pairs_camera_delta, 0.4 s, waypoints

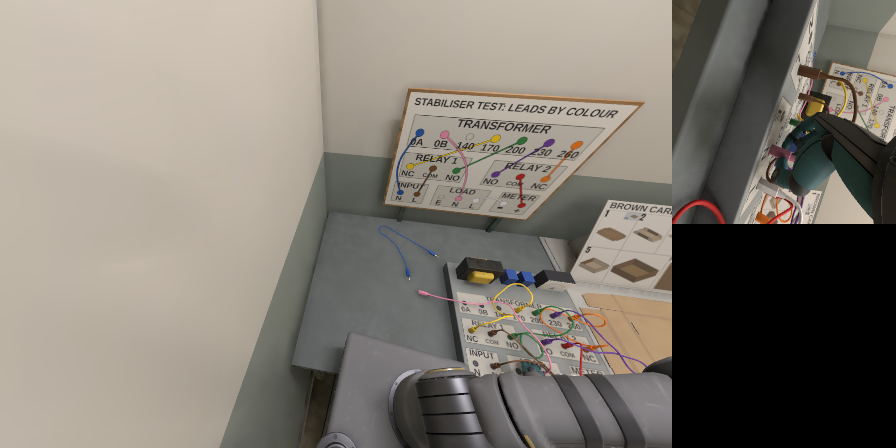R 540 394 589, 73 8 67, -45 -68 57, 4, tips 11 29 90, 15 54 92, 6 38 52. Base. Camera 763, 0 -64 -77

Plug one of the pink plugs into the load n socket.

position x=-28 y=-56 z=-56 rotation rx=-1.8 ry=-5.1 rz=-0.1 grip=+9 thumb thumb_x=+1 thumb_y=-7 thumb_z=+1 index index_x=-1 index_y=+3 index_z=+0 middle middle_x=-1 middle_y=-1 middle_z=+8 | base forward=+0 left=+0 turn_left=+0.0
